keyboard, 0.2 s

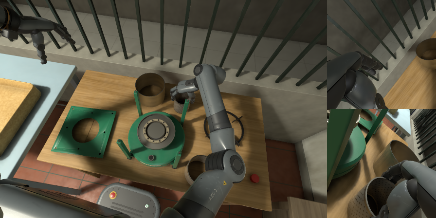R 104 717 460, 0 100 0, -97 0 26, 78, tips 17 -1 123, 28 93 125, 6 94 125, -13 40 67. L -364 415 467, 0 100 0, -51 0 -86, 96, tips 17 13 122, 29 -106 123, 6 -107 125, -18 -107 121. Base. Camera 1520, 1 87 49, 100 -1 0

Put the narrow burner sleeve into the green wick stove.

R> x16 thumb 1 18 1 index 0 -6 1 middle 0 -6 0 ring 0 0 -2
